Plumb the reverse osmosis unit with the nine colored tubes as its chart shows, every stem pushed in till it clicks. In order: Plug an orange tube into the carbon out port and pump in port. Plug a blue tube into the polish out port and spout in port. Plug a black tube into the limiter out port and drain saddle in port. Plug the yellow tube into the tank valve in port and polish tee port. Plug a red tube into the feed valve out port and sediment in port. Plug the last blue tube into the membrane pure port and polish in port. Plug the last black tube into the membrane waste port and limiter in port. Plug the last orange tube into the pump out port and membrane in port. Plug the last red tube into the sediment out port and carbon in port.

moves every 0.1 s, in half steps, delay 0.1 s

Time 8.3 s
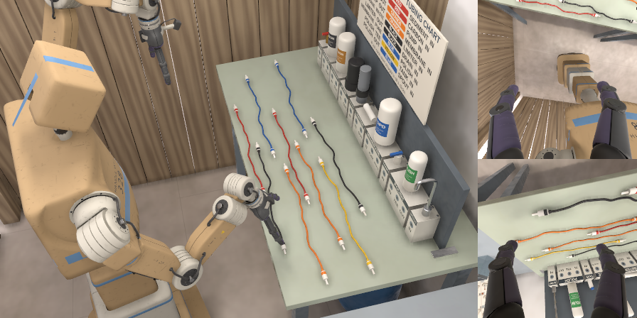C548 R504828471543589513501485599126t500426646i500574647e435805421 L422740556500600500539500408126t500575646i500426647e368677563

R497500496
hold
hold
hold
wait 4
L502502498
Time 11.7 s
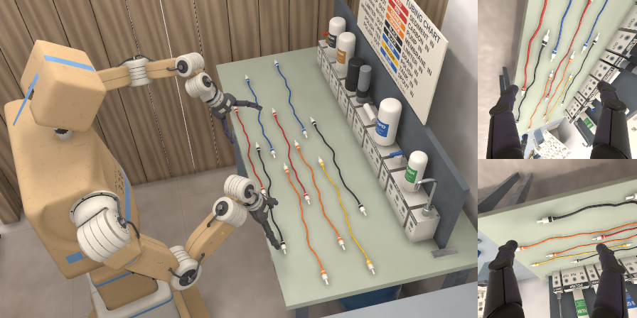C548 R503830469541590511504486599126t500426646i500574647e434805421 L483813563558581503566450556126t500575646i500426647e395766585

L496500501
hold
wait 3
L497496496500498500500
L497494496
L497492496
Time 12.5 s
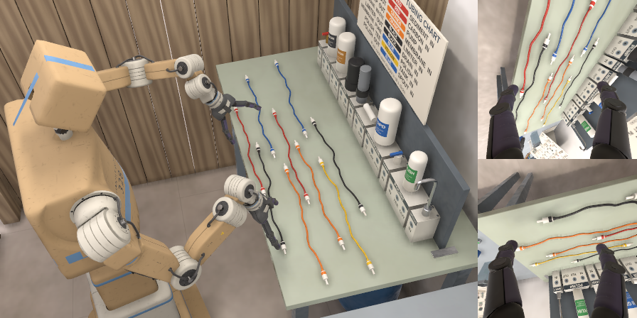C548 R503830469541590511504486599126t500426646i500574647e434805421 L483814564558581504565450558126t500575646i500426647e395767585

hold
hold
hold
L499496496500500498500
L510492484495494493500e503516490
L530484467487482482500e504536475
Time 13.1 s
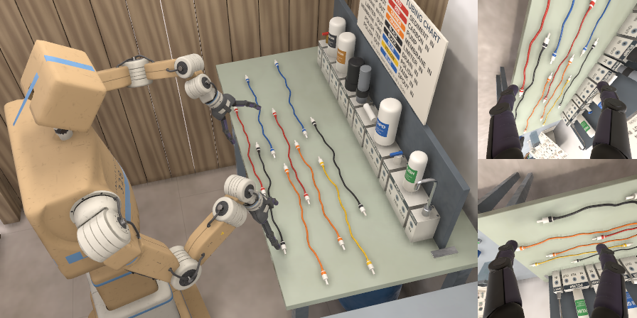C548 R503830469541590511504486599126t500426646i500574647e434805421 L483813564559581505564450558126t500575646i500426647e395767585

L546476453475464469500e502556459
L546470453463444465500e496574446
L525474474449422467500e486590431
L491498505438404479500e472596421
L448534530431392496500e460592417
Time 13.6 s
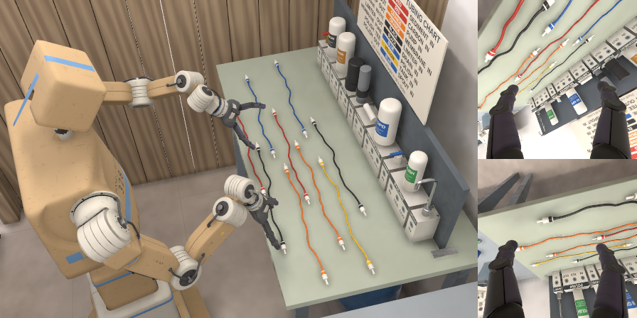C548 R503830469541591511504486599126t500426646i500574647e434805421 L493808555573568510529457585126t500574646i500426647e395783572

L408566536431392512500e454576422
L385586527435400524500e454560432
L386582510447418528500
L417558498465446523500
L455530496482472513500
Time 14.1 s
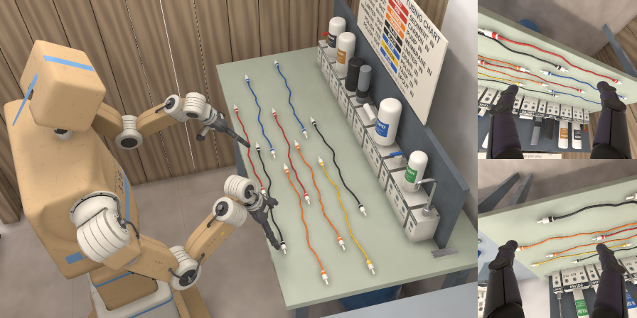C548 R503830469541591511504486599126t500426646i500574647e434805421 L470825562545586524436512576126t500574646i500426647e383803550

hold
L496498499
hold
hold
R498502498 L498502500
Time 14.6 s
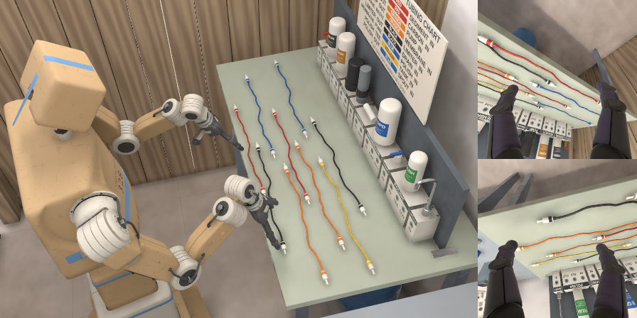C548 R503830469541590511504486599126t500426646i500574647e434805421 L464830561537590521427514567126t500574646i500426647e381805548

R498514498e502516502 L498514500e505514503
R498524498e503530504 L498524498e504528501
R498524500e503530504 L498524498e506530501
R498510500e503516504 L500510498e506514501
Re502504502
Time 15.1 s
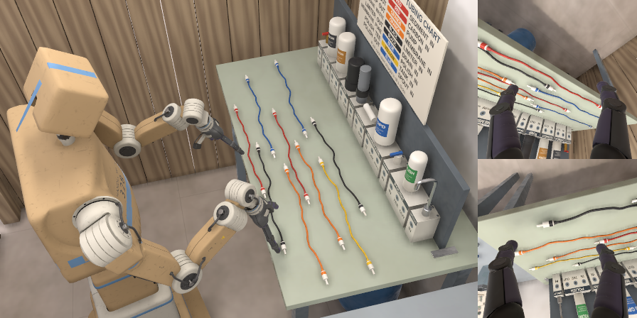C548 R503835469541590511504486599126t500426646i500574647e434810421 L464835561537591521427514567126t500574646i500426647e381810548

hold
L496498501
hold
hold
B502501499
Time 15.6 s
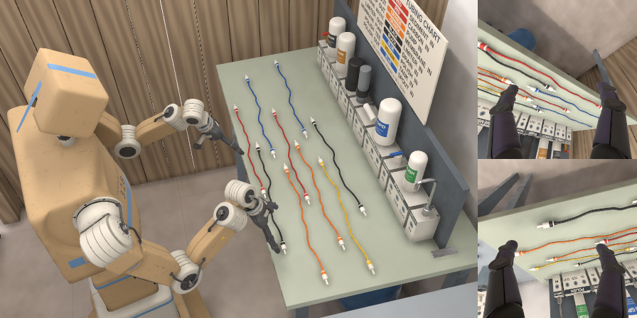C548 R503835469541590511504486599126t500426646i500574647e434810421 L464835561537590521427514567126t500574646i500426647e381810548

B507502496
L500498500 B514503493
B520504490
B526505487
B531507485
